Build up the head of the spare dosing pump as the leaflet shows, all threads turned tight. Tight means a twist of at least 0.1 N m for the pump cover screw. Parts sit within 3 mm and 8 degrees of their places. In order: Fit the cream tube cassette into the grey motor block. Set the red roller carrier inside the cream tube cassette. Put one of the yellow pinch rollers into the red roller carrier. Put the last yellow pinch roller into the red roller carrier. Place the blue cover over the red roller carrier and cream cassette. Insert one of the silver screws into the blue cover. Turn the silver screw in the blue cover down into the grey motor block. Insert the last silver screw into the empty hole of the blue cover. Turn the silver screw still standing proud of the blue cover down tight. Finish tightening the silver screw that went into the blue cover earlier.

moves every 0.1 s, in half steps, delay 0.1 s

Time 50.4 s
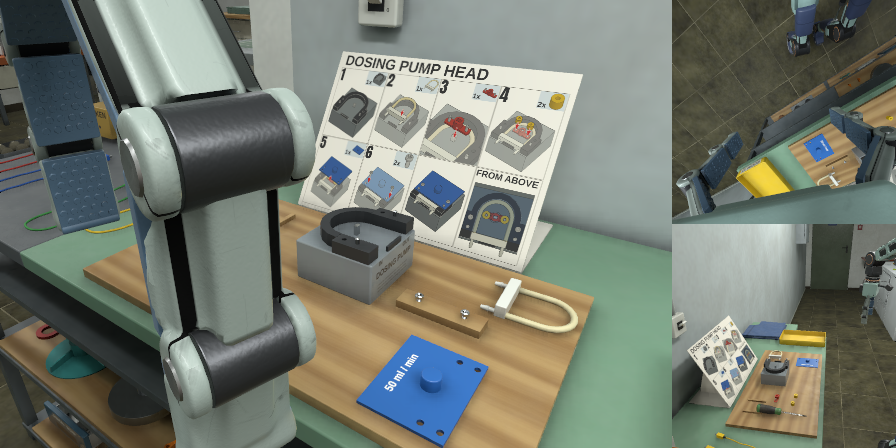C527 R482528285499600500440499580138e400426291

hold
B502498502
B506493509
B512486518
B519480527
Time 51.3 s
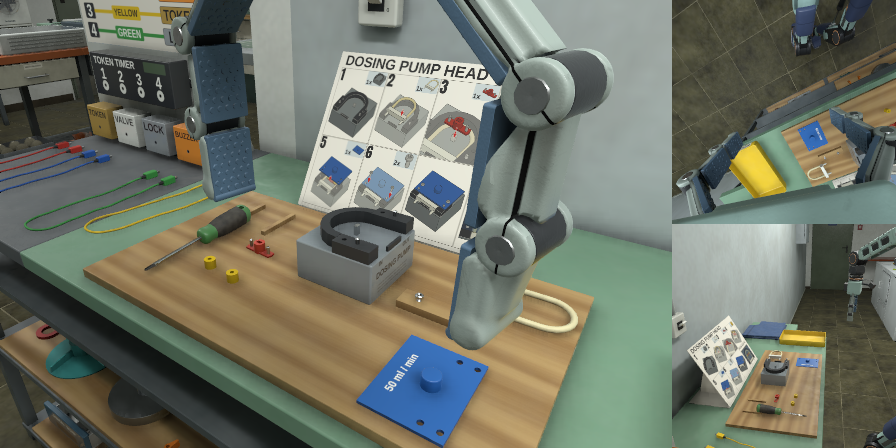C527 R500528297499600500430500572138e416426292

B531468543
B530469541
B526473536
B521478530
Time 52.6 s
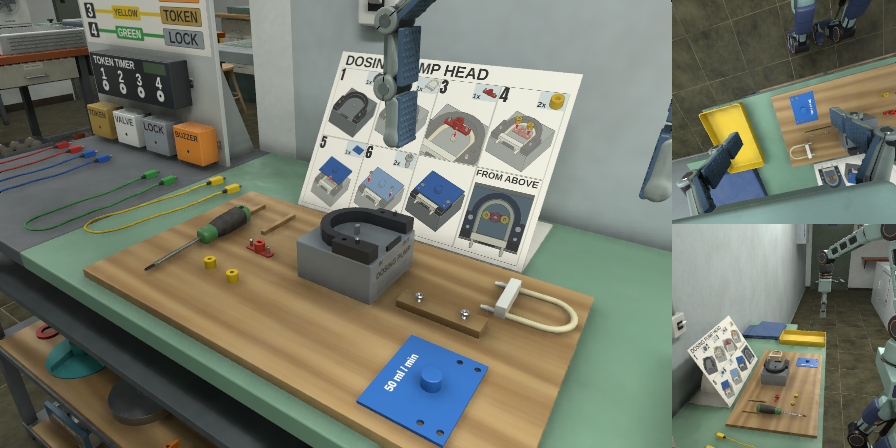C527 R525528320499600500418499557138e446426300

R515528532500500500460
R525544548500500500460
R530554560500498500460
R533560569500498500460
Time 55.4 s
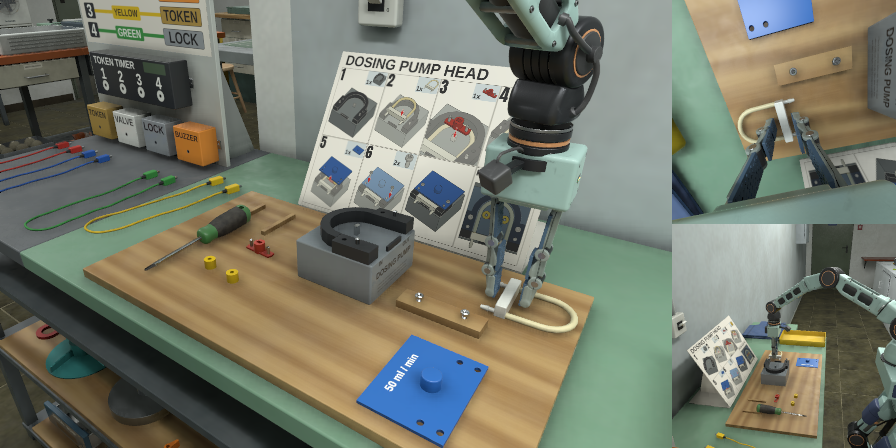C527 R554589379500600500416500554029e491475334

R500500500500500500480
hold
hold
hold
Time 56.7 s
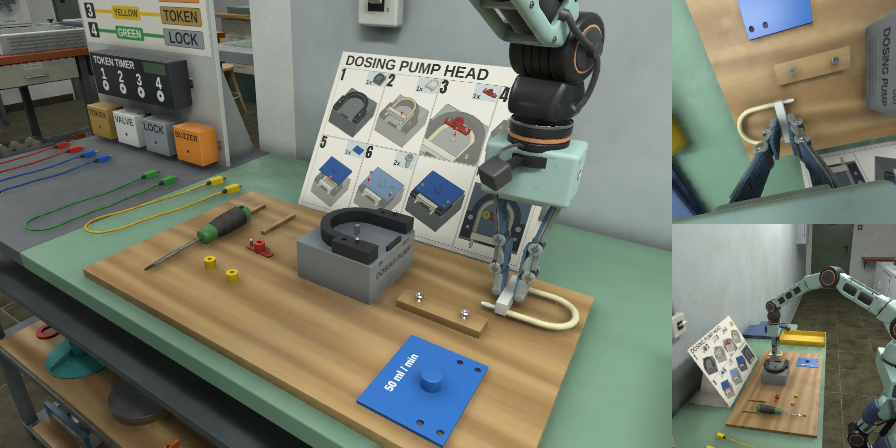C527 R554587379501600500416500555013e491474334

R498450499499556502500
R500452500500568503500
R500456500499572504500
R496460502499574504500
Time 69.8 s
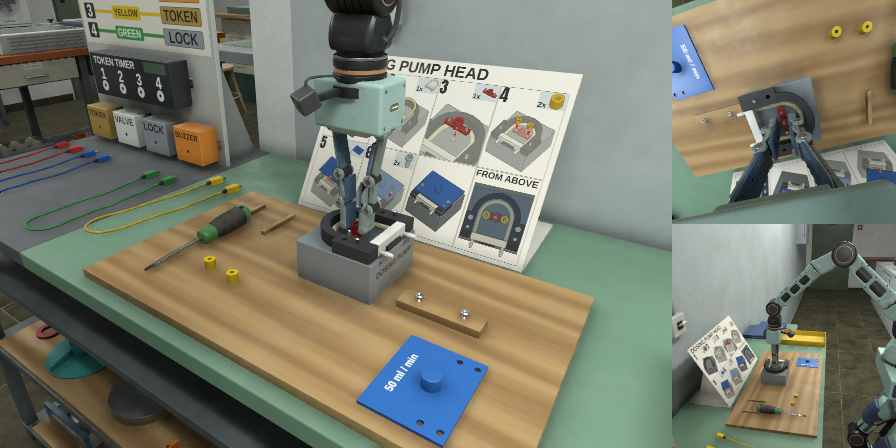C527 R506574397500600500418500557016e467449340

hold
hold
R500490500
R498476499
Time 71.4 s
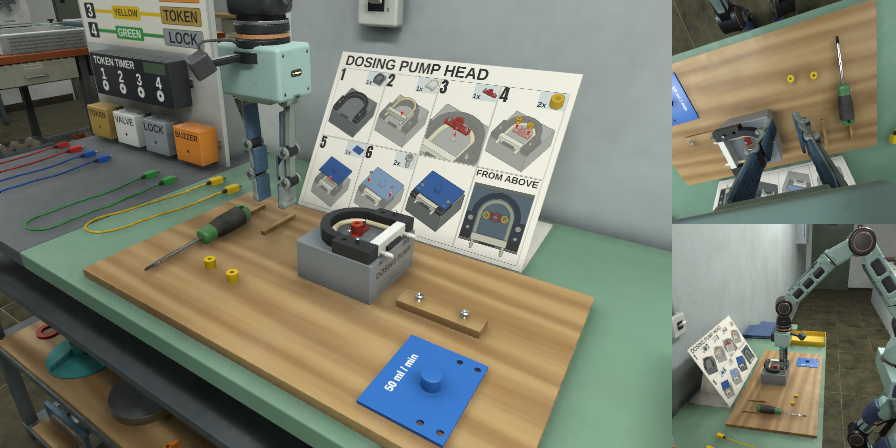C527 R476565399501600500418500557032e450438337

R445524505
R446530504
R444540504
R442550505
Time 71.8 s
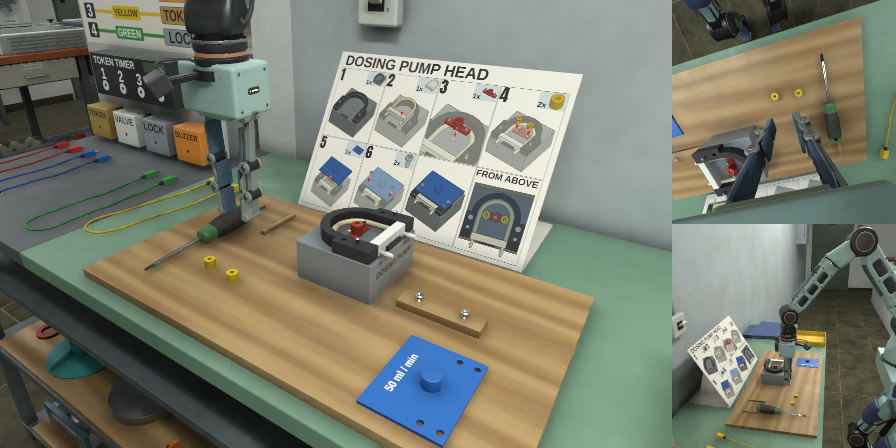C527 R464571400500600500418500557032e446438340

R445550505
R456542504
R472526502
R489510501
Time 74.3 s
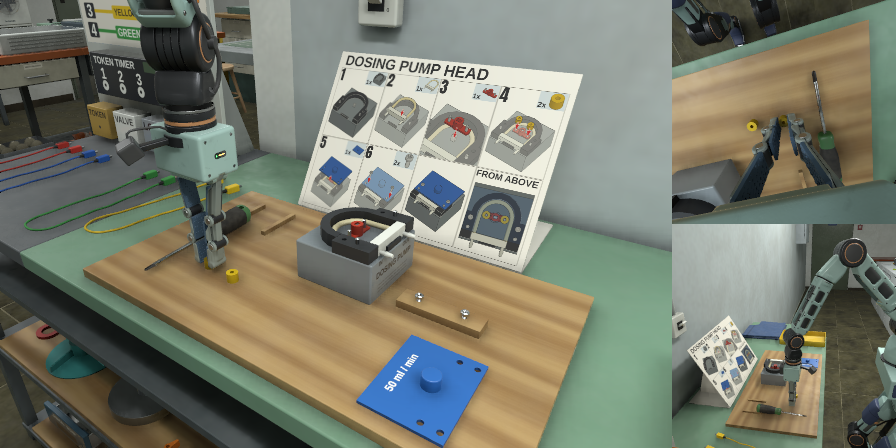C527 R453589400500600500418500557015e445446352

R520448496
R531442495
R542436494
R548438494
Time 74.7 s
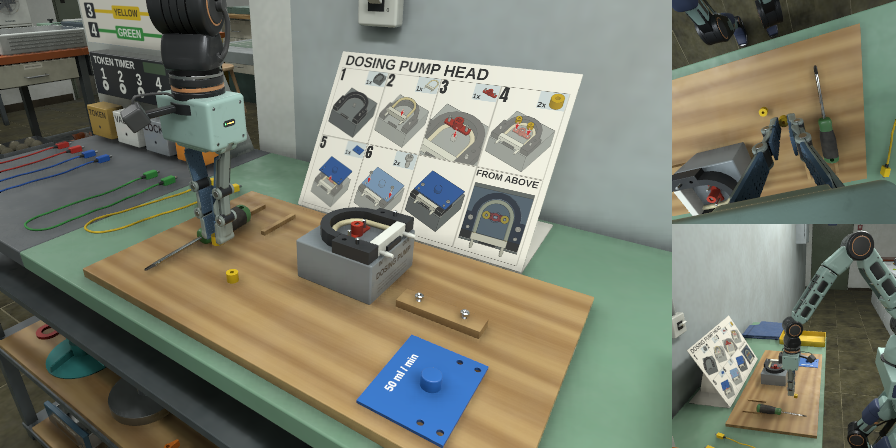C527 R458578400500600500418500557015e445441345

R548450494
R545460494
R545470494
R546478493
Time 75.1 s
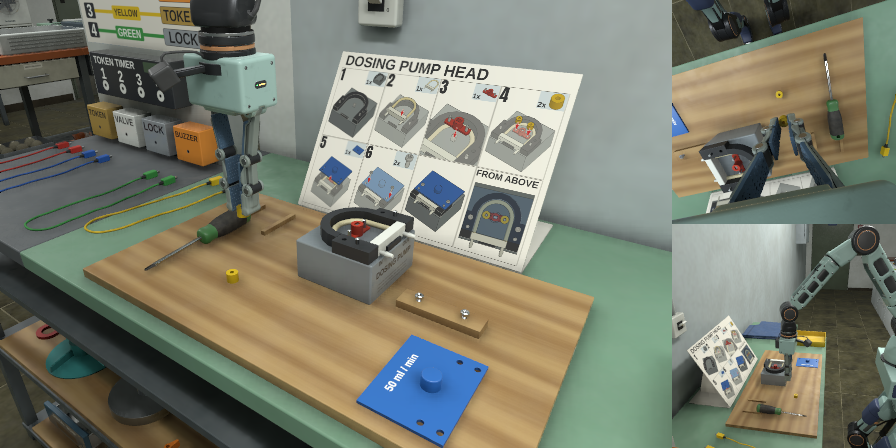C527 R468567398500600500418500557015e446437338

R552486492
R558490492e526506491
R566496491e533510492
R573502489
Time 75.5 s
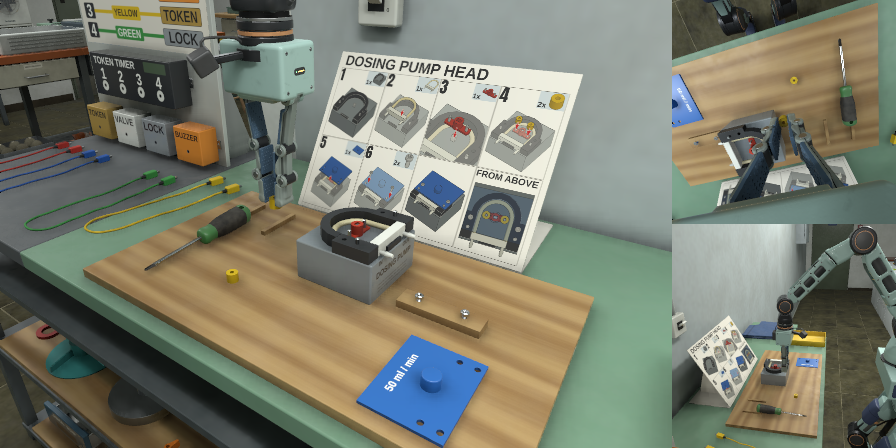C527 R480564397500600500418500557015e451437335

R581506489
R587506488
R573506489
R553504493
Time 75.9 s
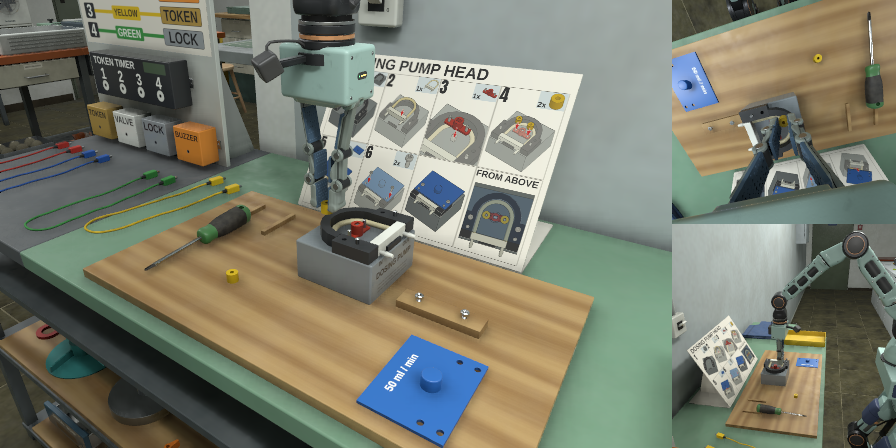C527 R498565394499600500418499557015e459441335

R527500497
hold
hold
hold
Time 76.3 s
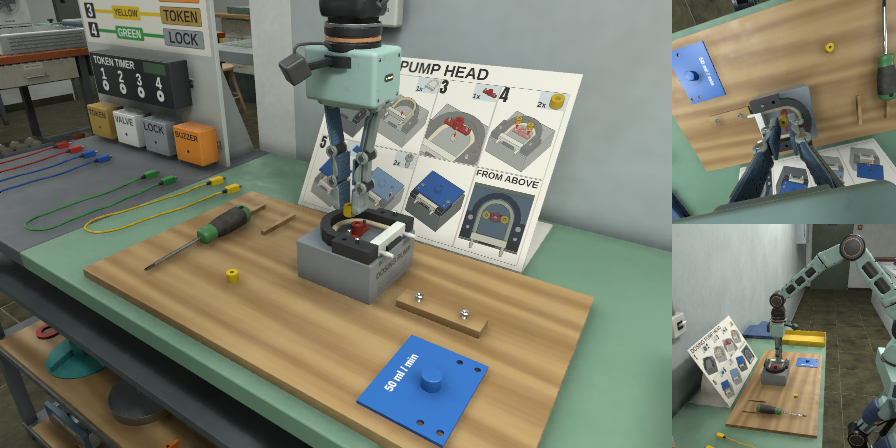C527 R503565394500600500418500557015e462443335

hold
hold
R500516500
R500532500
R502532501
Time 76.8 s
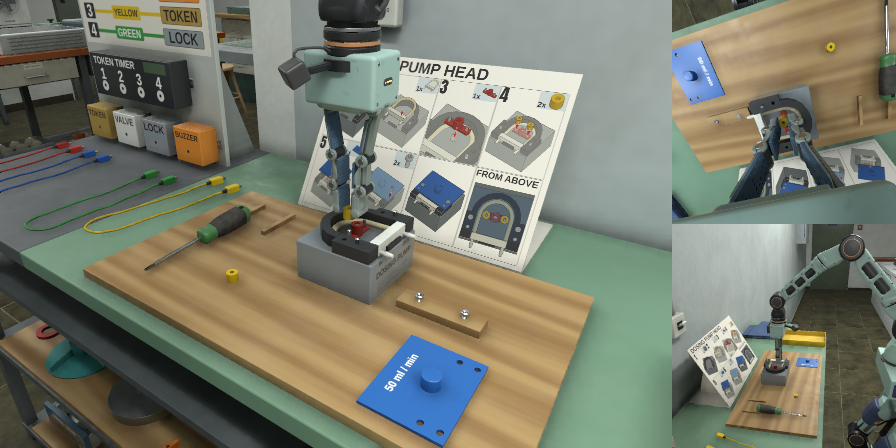C527 R503567394500600500418500557015e463444335

R500522503
R499514502
R500512500
R502512501
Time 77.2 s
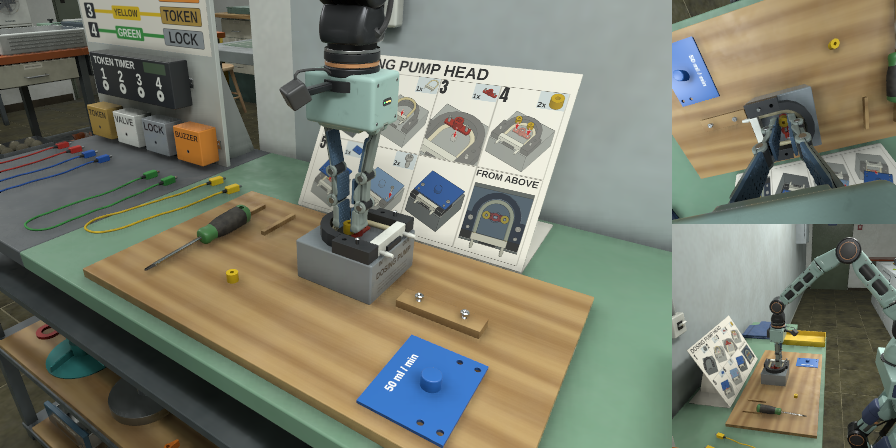C527 R503572394500600500418500557015e464446337

R500512500
R500508500
hold
hold
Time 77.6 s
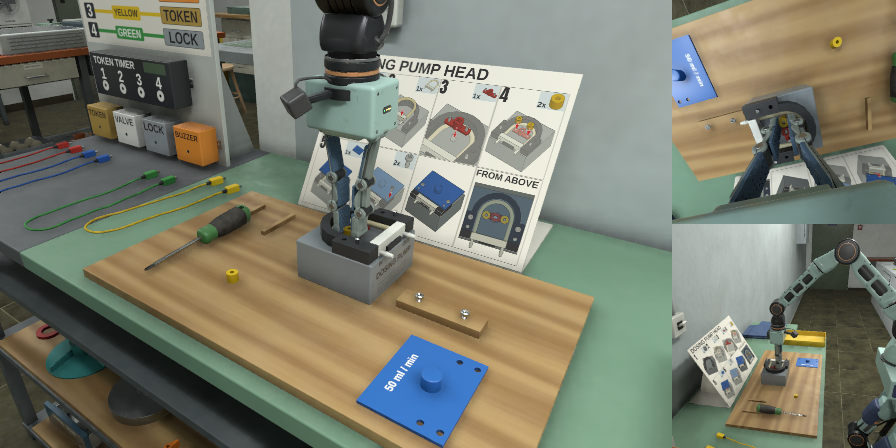C527 R503574394500600500418500557015e465447338

R500502500500500500510
R500502500500500500505
hold
hold
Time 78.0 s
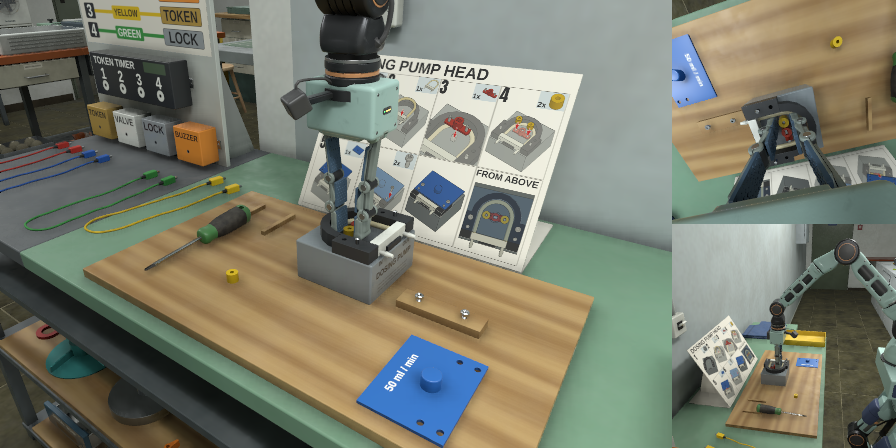C527 R503574394500600500418500557020e465447338

R500490500
R500474500
R493464499500500500512
R483466498
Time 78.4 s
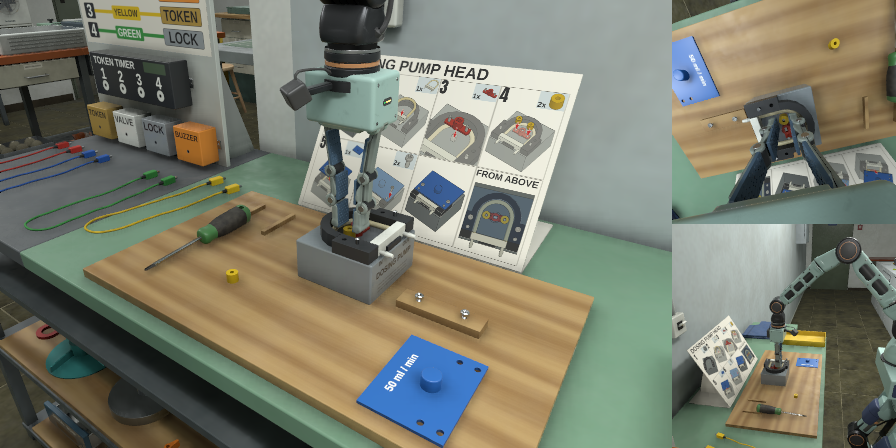C527 R503571394500600500418500557020e464446337

R469474499
R457480497
R443486495
R426492497
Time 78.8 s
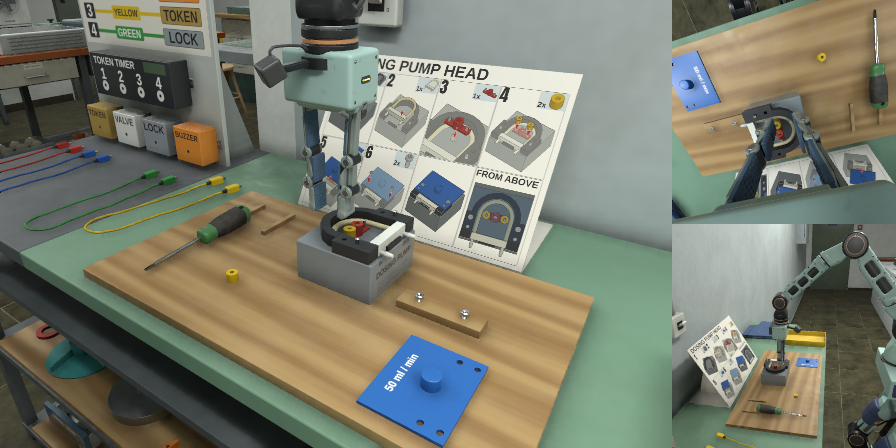C527 R496565393500600500418500557032e459441335

R418498497
R423502494
R433508495
R442514497
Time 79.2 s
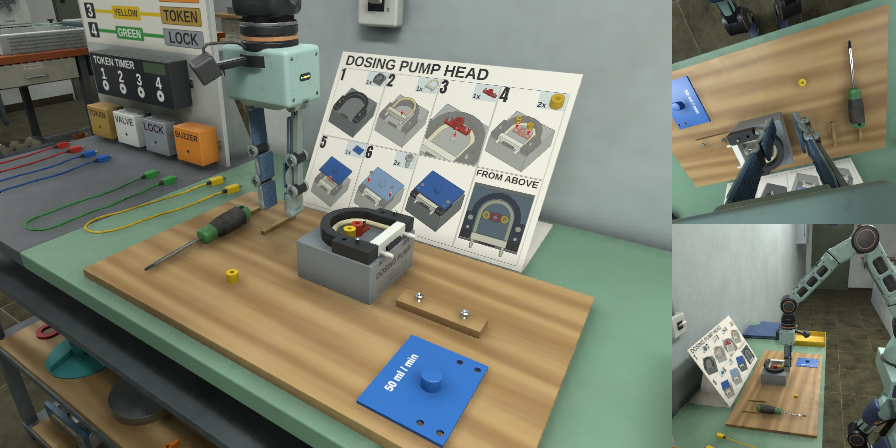C527 R479565392500600500418500557032e451436333

R452520498
R459528499
R463538497
R467544498
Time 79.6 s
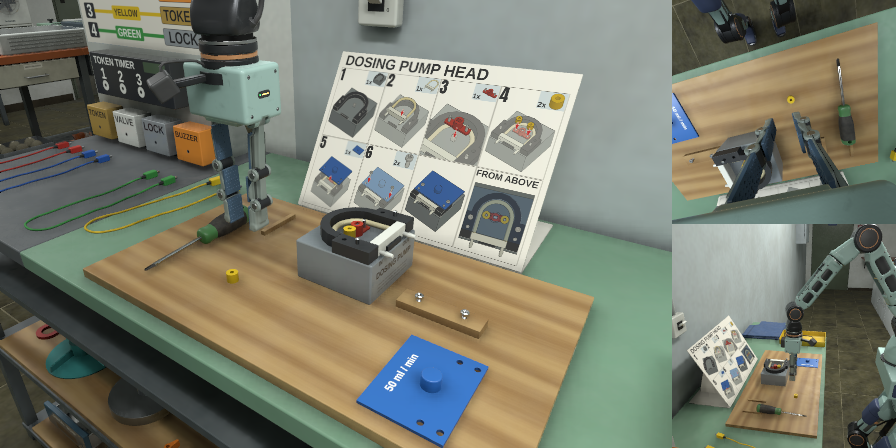C527 R468570392500600500418500557032e447435335

R474548499
R479548500
R486536501
R493516499
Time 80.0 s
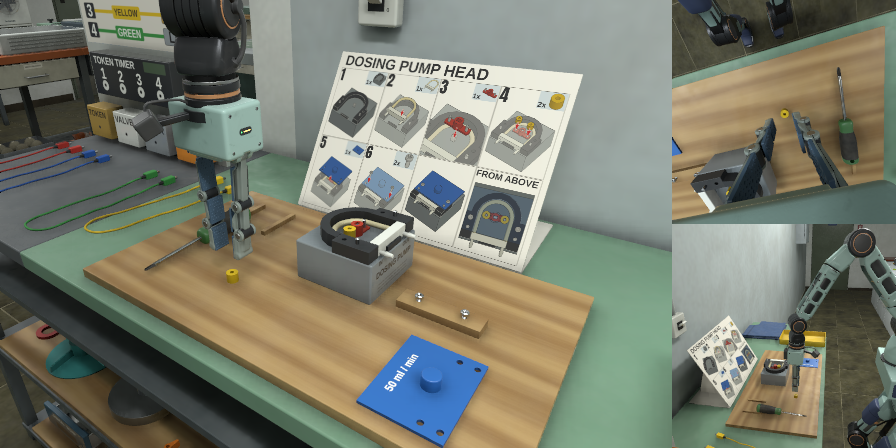C527 R463580391500600500418500557032e447439341

hold
hold
hold
R500520500
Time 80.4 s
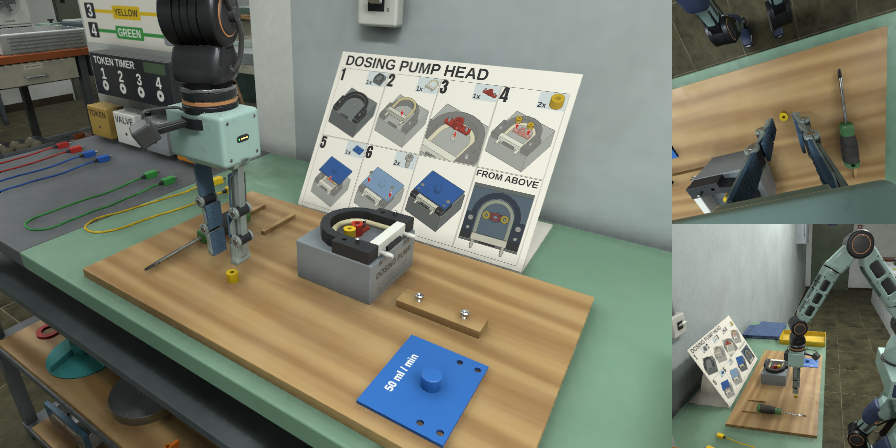C527 R462581391500600500418500557032e448439342

R502536501
R502538501
R500530500
R500516500
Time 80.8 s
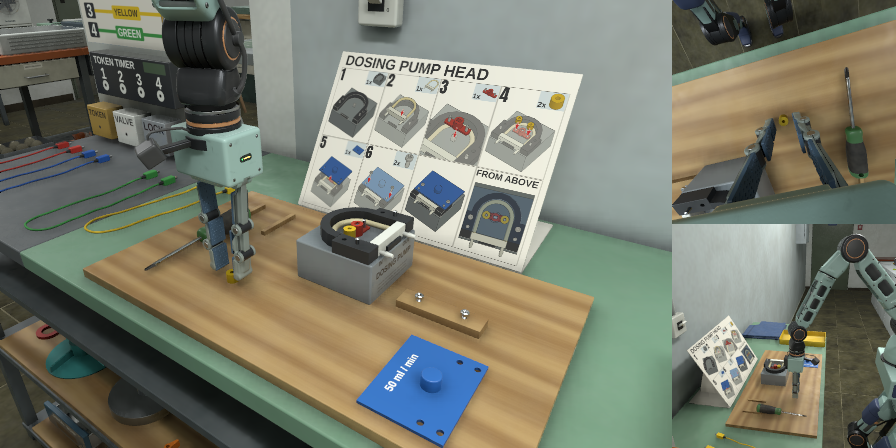C527 R462588391500600500418500557032e449443346

hold
hold
R500500500500500500479
hold
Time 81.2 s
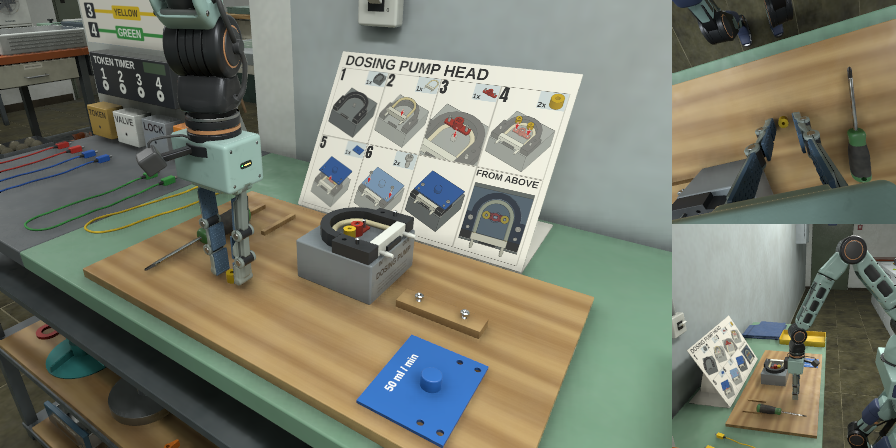C527 R462589391500600500418500557032e450444347

hold
hold
hold
hold
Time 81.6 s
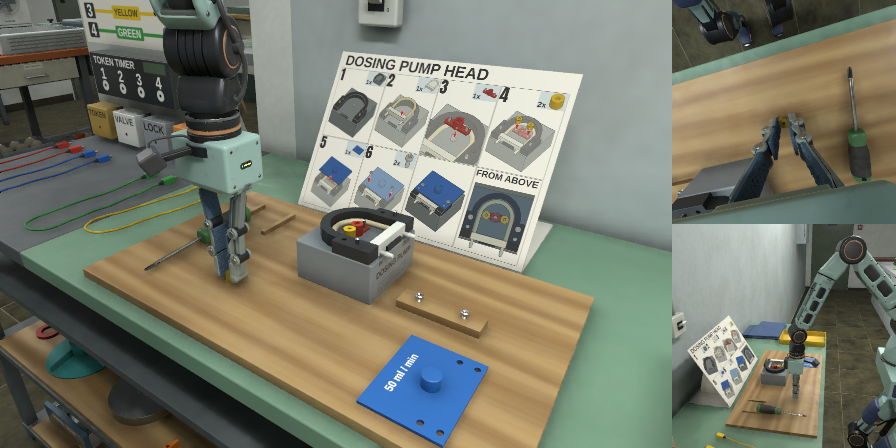C527 R462589391500600500418500557016e450444347

R500500500500500500493
hold
hold
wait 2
R501482498
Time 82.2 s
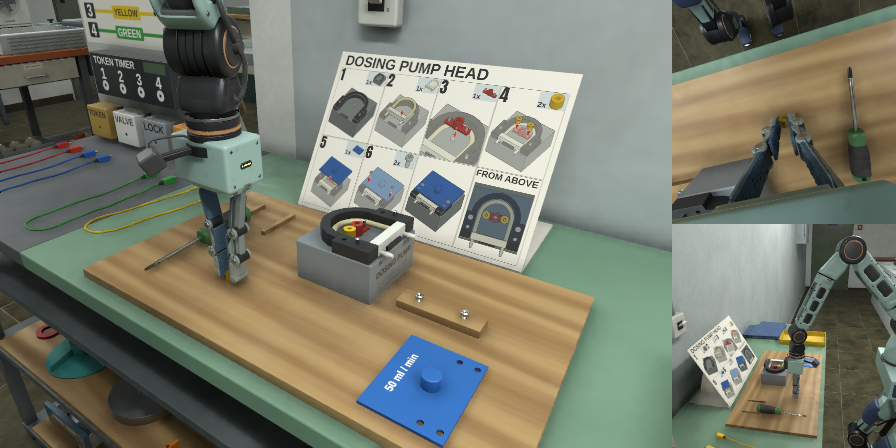C527 R462589391500600500418500557015e450444347

R501462498
R500442500
R500430500
R501432498
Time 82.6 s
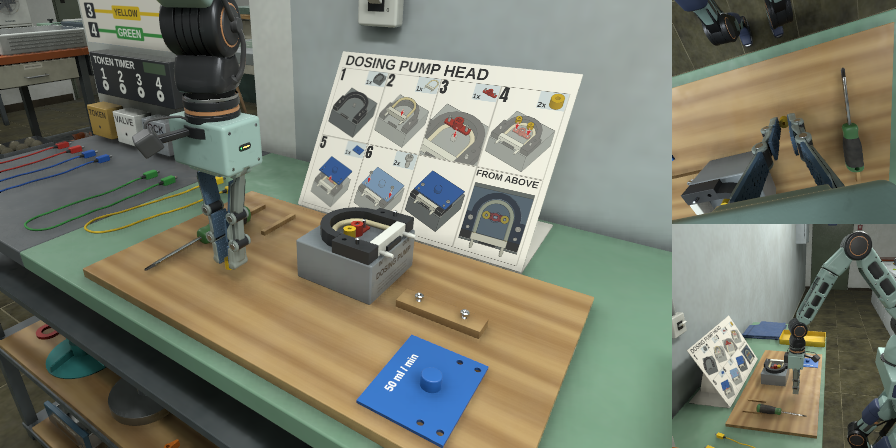C527 R463582391500600500418500557015e448440342

R506444500
R512456505
R519464506
R527472505
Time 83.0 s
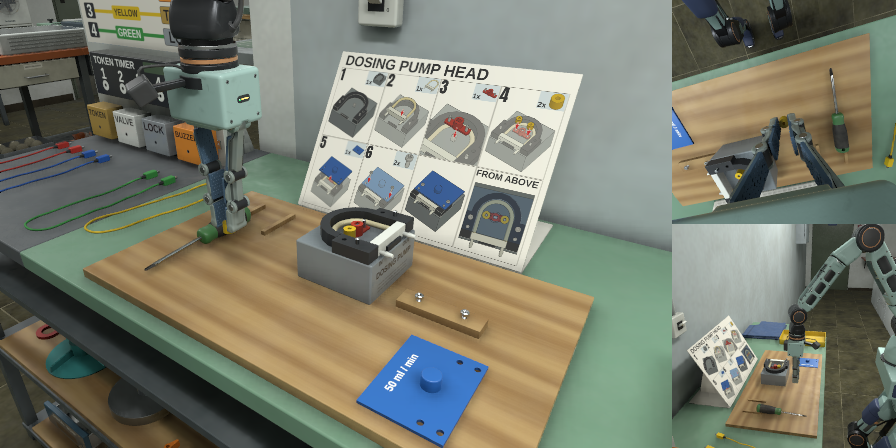C527 R464569391500600500418500557015e444434335

R532478506e515500489
R537486509
R545494510
R559500511
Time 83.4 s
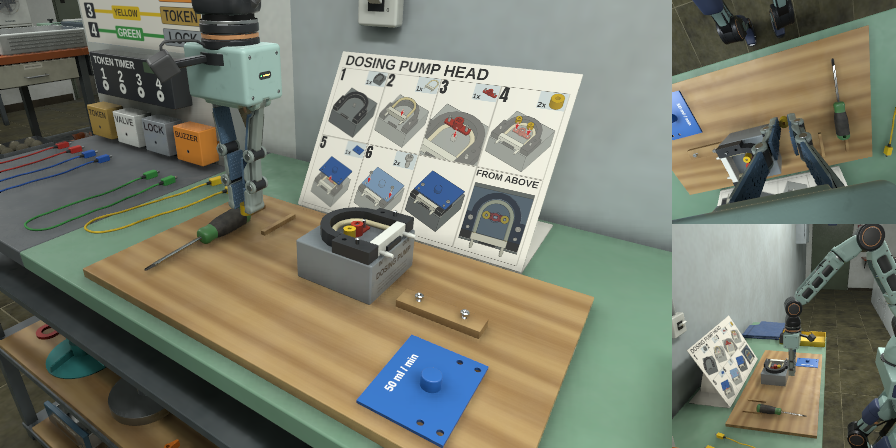C527 R471564393500600500418500557015e447434333

R575502515
R588504518
R592504519
R594504520
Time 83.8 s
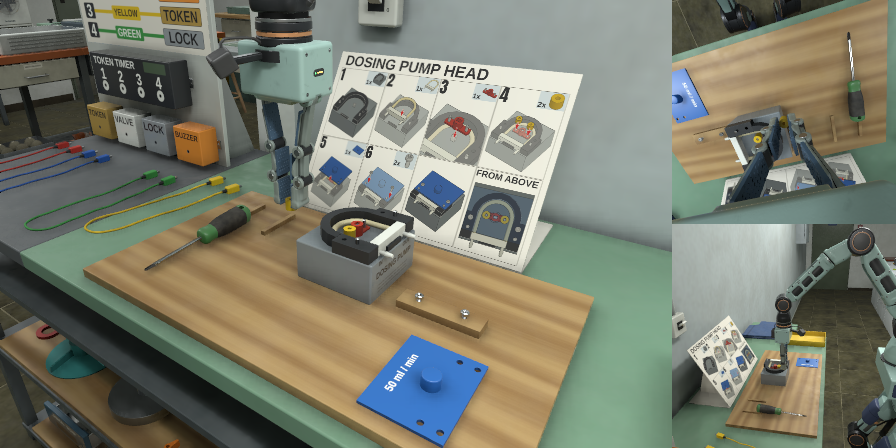C527 R486564396499600500418500557015e455439335

R589504519
R570504514
R550502509
R524500505
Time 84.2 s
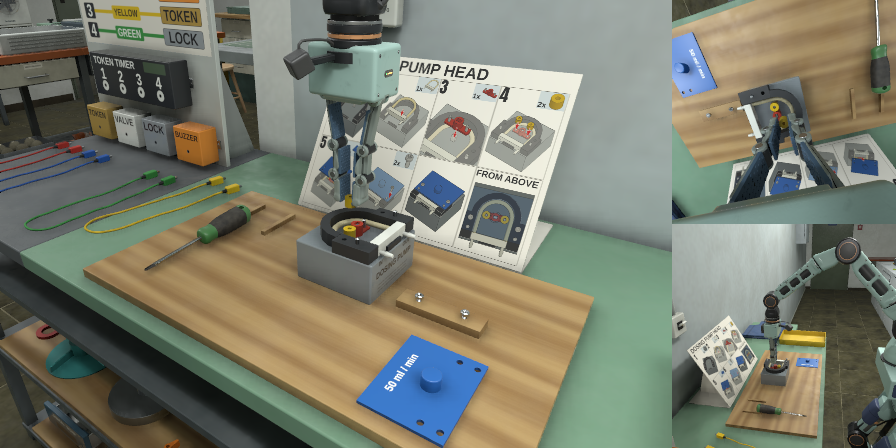C527 R505565400499600500418499557015e464447339

hold
hold
hold
R500500500
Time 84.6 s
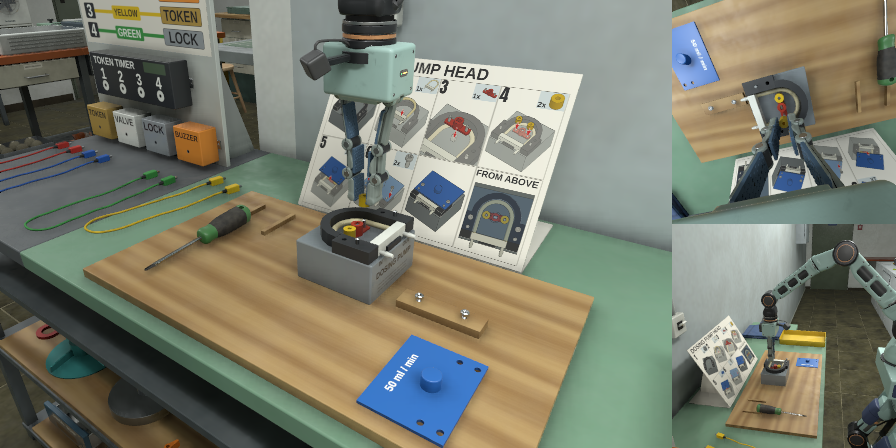C527 R508565401500600500418500557015e466448339

R500508500
R499524502
R499532502
R500526500
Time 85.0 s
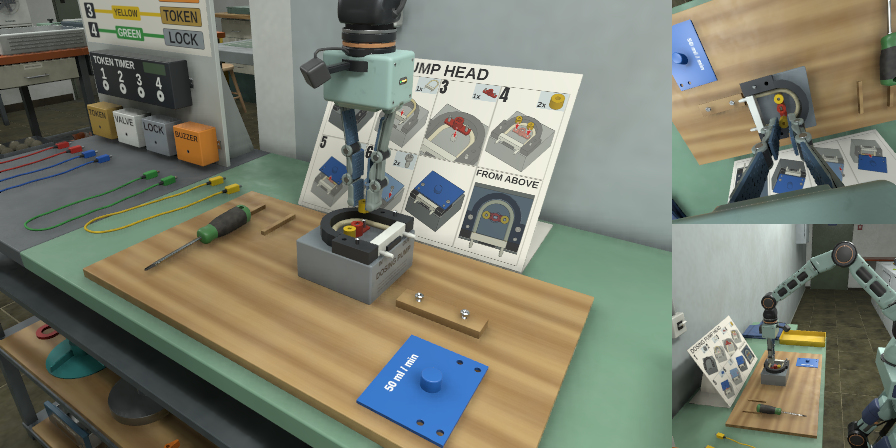C527 R508569401500600500418500557015e466449340

R500516500
R498514499
R498514499
R500514500
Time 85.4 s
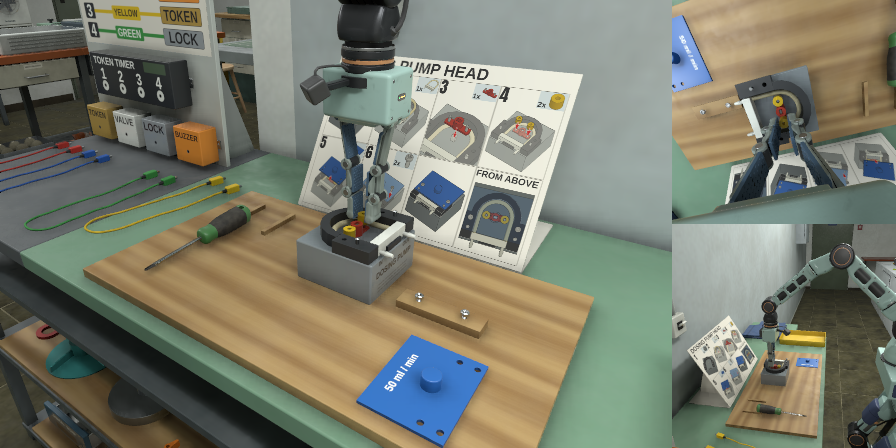C527 R508572401500600500418500557015e467451341

R500510500
hold
hold
R500500500500500500510
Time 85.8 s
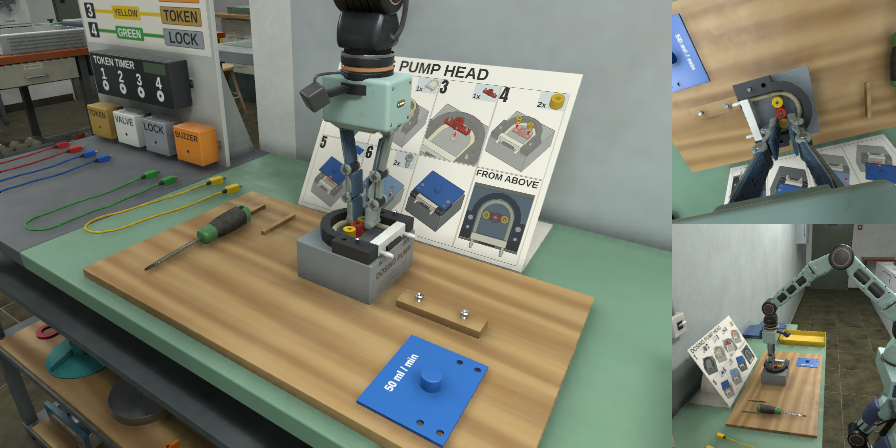C527 R508574401500600500418500557015e468452342

R500500500500500500505
hold
hold
hold
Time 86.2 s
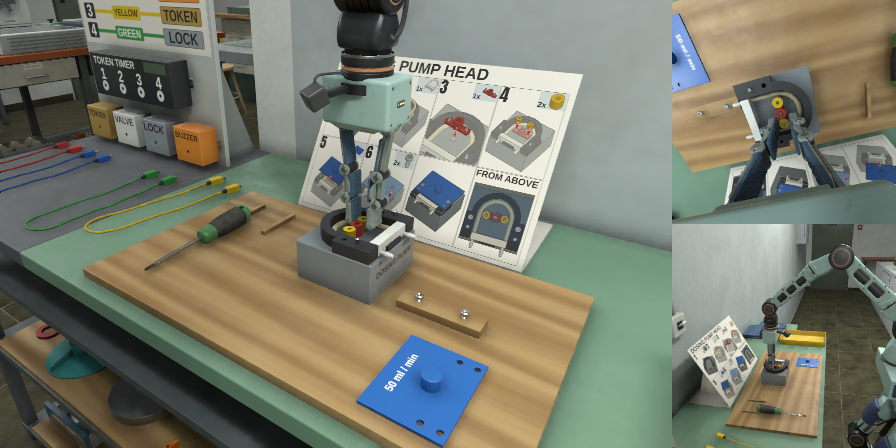C527 R508574401500600500418500557020e468452342

hold
R500492500
R500476500
R502466494500500500517
R505466485
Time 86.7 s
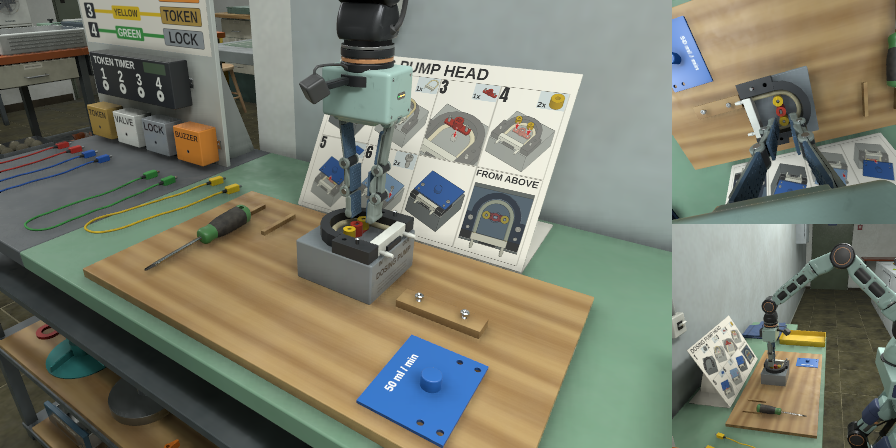C527 R508571401500600500418500557020e467451341

R506472471
R509480460
R513488445
R518494431
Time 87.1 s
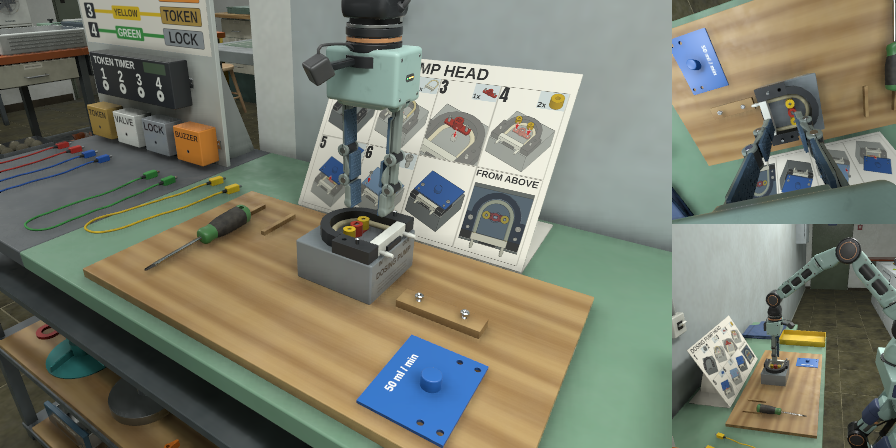C527 R510565394500600500418500557037e466446336

R520496416
R522498408
R522502408
R520504419
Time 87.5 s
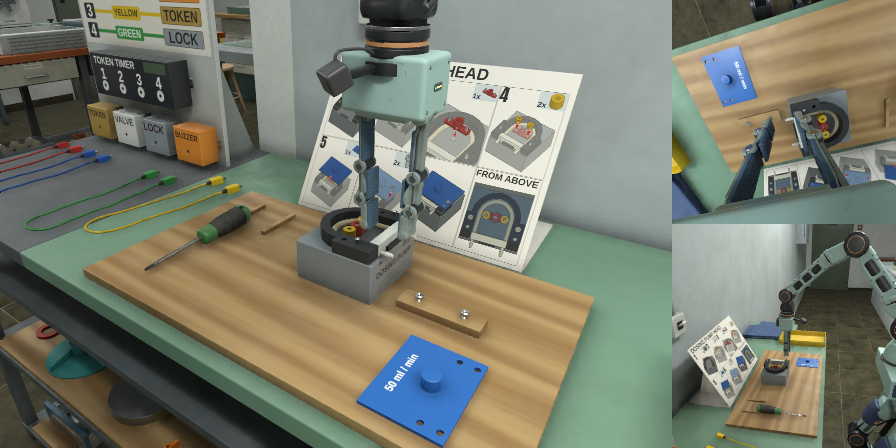C527 R514564375500600500418500557037e465441327

R516508429
R515514437
R516522439
R516528442
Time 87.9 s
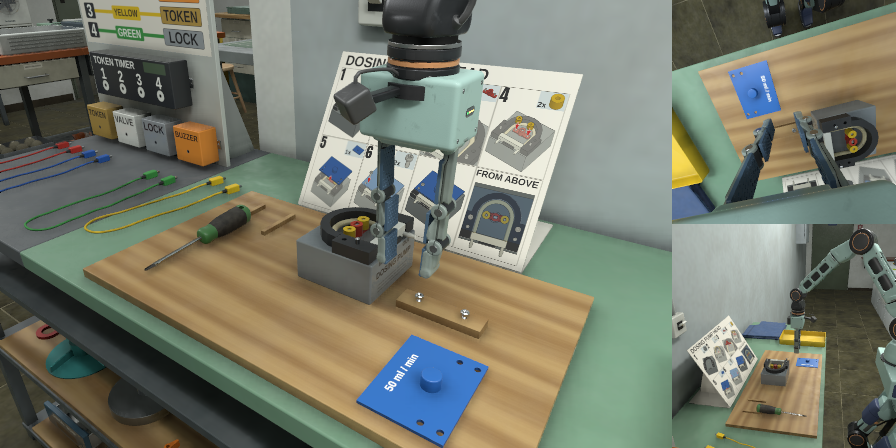C527 R518567360500600501418499557037e466439319

R513538442
R514544444
R513546445498498499500
R512538452
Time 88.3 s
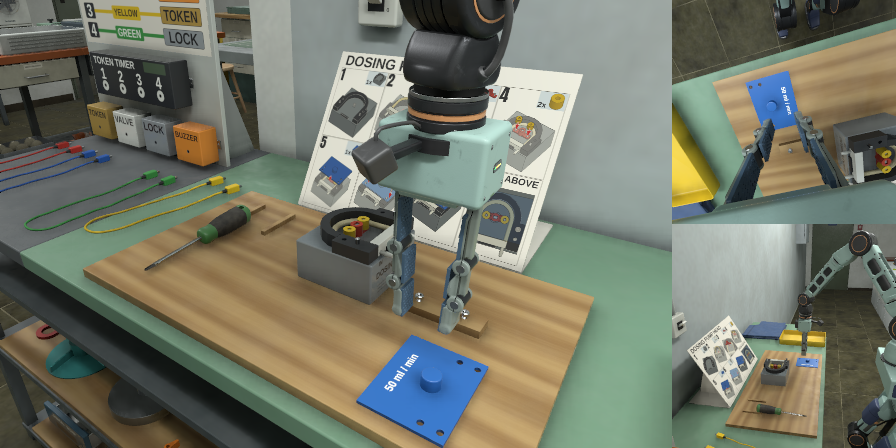C527 R522575348500600500418500557037e470441315

R506526471
R503510487
hold
hold
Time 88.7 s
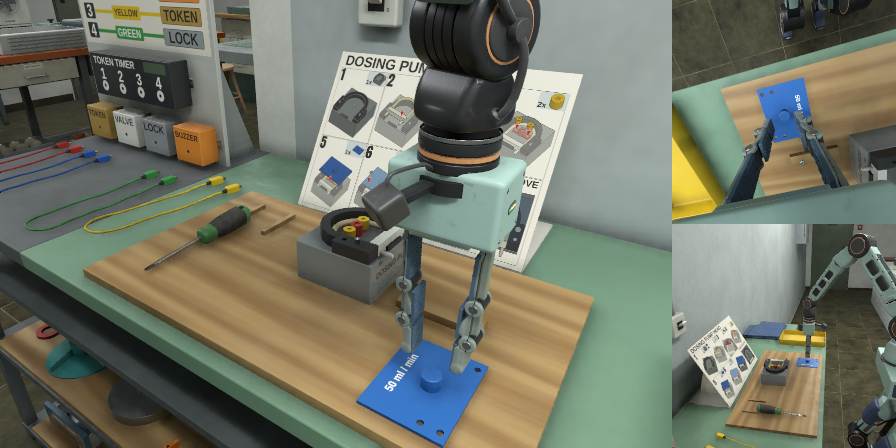C527 R523580342500600500417500556037e473443313

hold
R499520502
R497540503
R499542502
R500534500
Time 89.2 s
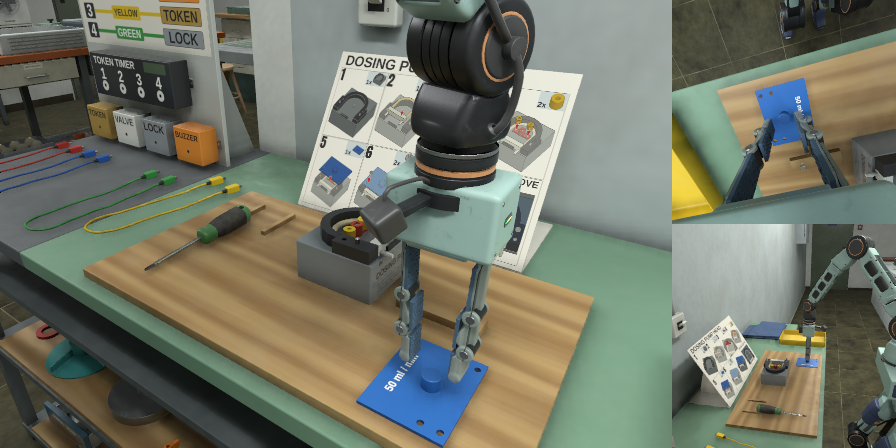C527 R523584342500600500417500556037e475445315

R500518500
hold
hold
R500500500500502500476
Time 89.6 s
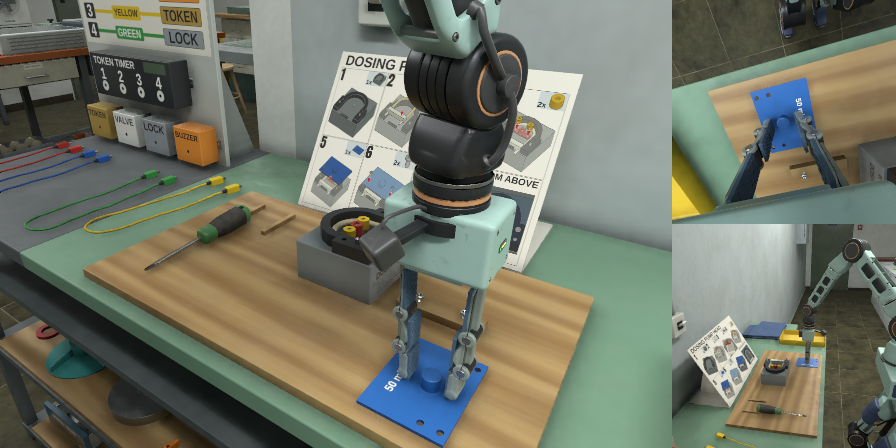C527 R523589343500600500417500556037e478447316

hold
hold
hold
hold
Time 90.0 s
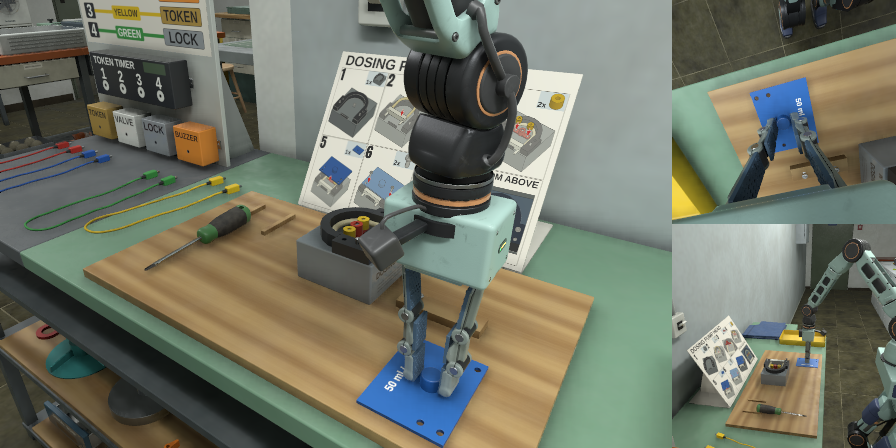C527 R523589343500600500418500557021e478447316

hold
hold
R500500500500500500490
hold
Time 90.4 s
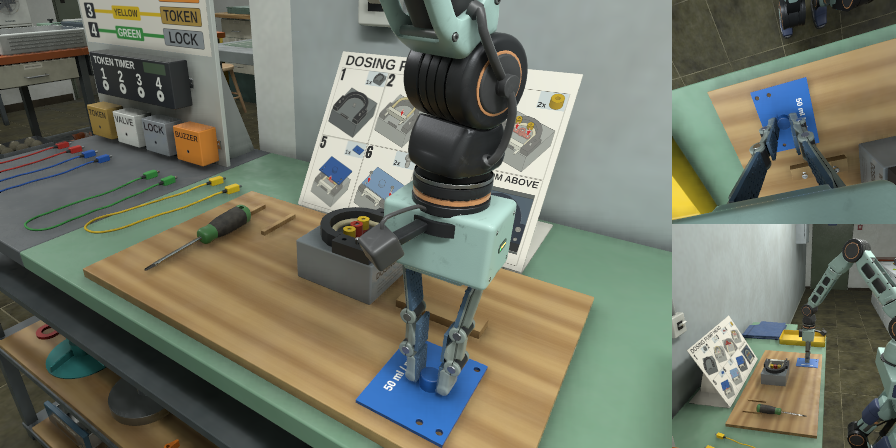C527 R523589343500600500418500557020e478447316

hold
hold
hold
R500482500
R500462500
